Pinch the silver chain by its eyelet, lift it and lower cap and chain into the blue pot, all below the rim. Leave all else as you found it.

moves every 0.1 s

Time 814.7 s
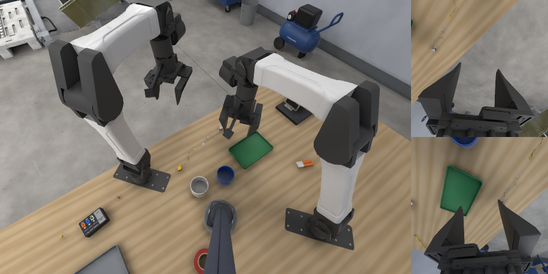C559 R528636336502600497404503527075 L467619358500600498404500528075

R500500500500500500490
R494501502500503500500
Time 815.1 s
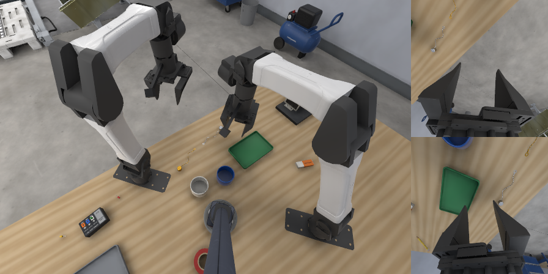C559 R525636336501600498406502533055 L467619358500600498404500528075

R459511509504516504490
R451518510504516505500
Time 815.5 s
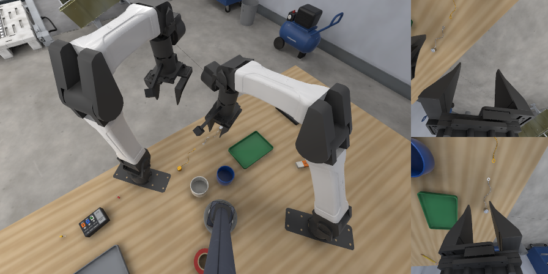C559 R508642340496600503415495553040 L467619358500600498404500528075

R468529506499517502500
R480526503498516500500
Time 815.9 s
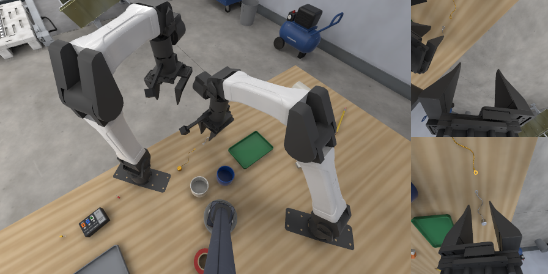C559 R502650342495600503429494570040 L467619358500600498404500528075

hold
R499508497498501499500
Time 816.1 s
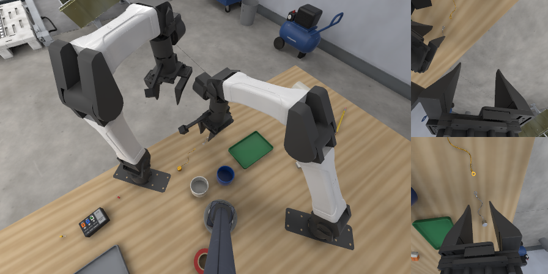C559 R501650342494600504431493572040 L467619358500600498404500528075

hold
R500507498498500499491
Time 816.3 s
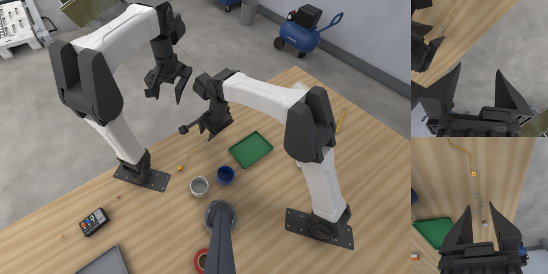C559 R501651342495600503430495572040 L467619358500600498404500528075

R500511496498500498500
R498518494497500497489
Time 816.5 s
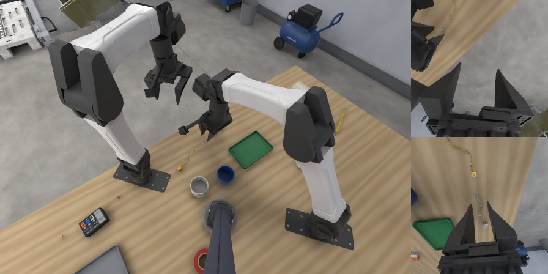C559 R501652341496600502430496571023 L467619358500600498404500528075

R499522494497500497500
R499523495496500497497
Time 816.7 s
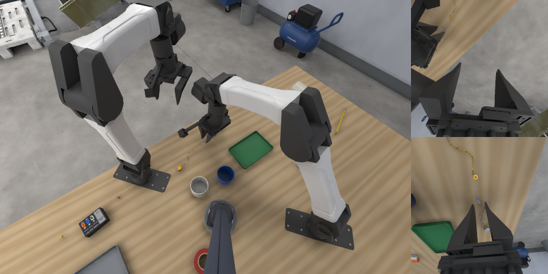C559 R501655340498600500430498571020 L467619358500600498404500528075

R500521496497500497500
R499519497498500497500
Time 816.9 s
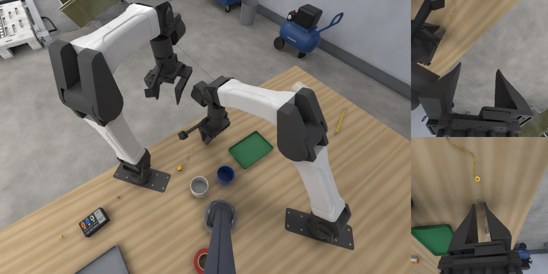C559 R501658340499600499430500571020 L467619358500600498404500528075

R499514498499500498480
R499513498
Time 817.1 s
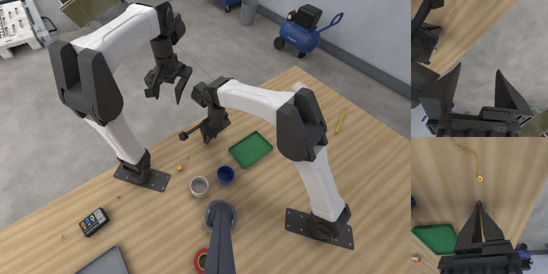C559 R502658339500600498430502571002 L467619358500600498404500528075

R496513501500500500500
hold
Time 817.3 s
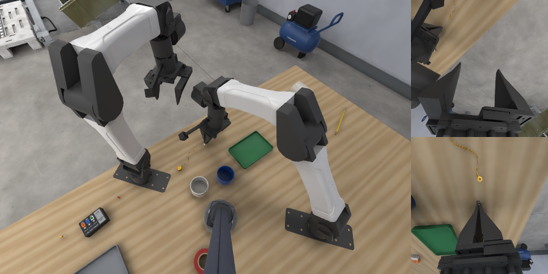C559 R502658339500600498430502571002 L467619358500600498404500528075

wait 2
R497507503501500501500
R499499505503500503500
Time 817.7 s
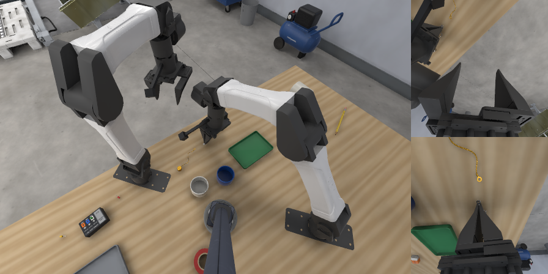C559 R502658340499600498430501571002 L467619358500600498404500528075

R506484512505500505500
R515468520507500506500
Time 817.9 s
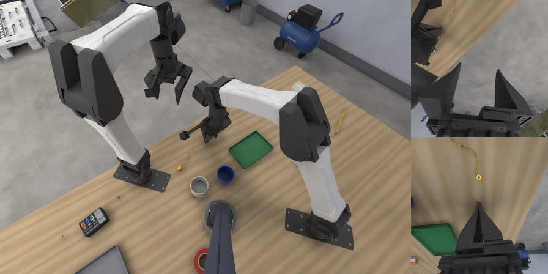C559 R503656341497600500430498571002 L467619358500600498404500528075

R522452530509500508500
R526445533511500508500
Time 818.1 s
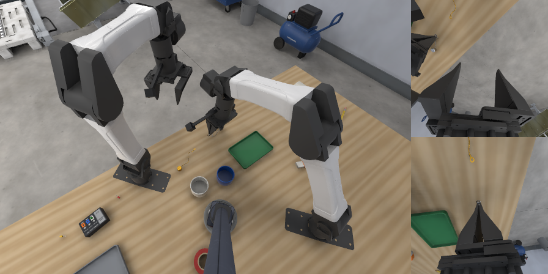C559 R508648347493600505430491571002 L467619358500600498404500528075

R523444529511500507500
R517445521510500507500
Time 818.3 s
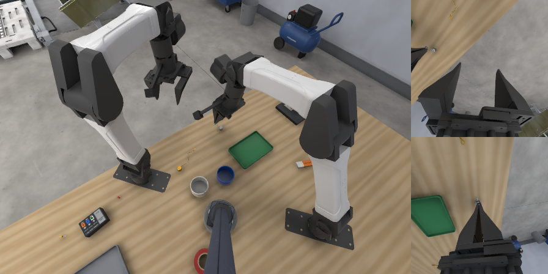C559 R512639353489599512431484570002 L467619358500600498404500528075

R511445509510500507500
R505445496509500507500
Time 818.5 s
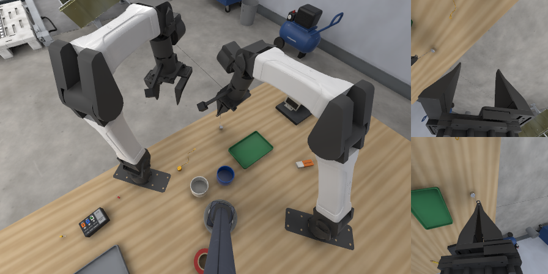C559 R514630354485597518432477569002 L467619358500600498404500528075

R504447484507500507500
R503452473505500506500
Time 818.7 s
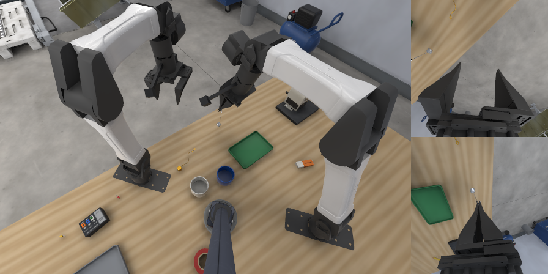C559 R514621351481596522433471568002 L467619358500600498404500528075

R502464460501499503500
R502478449496499500500
